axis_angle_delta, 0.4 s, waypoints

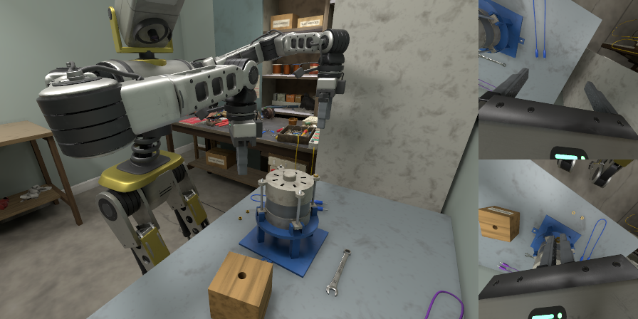R 376 -87 192, 0 0 -100, -54 84 0, 9. L 518 194 259, 0 0 -100, 0 100 0, 110. Base. Camera 592 -540 426, -41 83 -39, 90 43 -2

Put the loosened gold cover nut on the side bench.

right position: -3.7 0.9 -11.0; rotation: 0.00 0.02 -1.00 34.0; gripper: 0.0
left position: 0.0 0.0 0.0
base: 0.0 0.0 0.0
